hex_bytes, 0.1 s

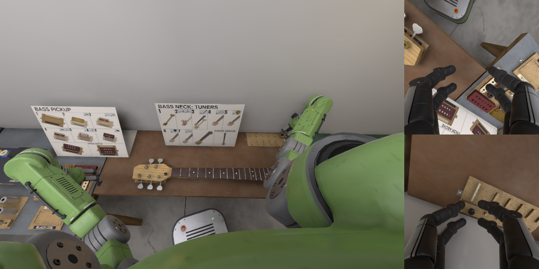R 507 725 474, -4 100 5, -91 -1 -41, 21, tips 18 -18 147, 18 19 147, -18 19 147, -18 -18 147. L -493 652 155, 0 100 0, -78 0 -63, 55, tips 19 36 147, 18 -36 147, -18 -36 147, -18 35 147. Base. Head -16 57. Camera 792, 0 84 54, 100 0 0

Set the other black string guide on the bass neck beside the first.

80080781B800800800D54800800800800800800800800800800800800800800800800800800900800800800800800800800800800800800800800800800800800
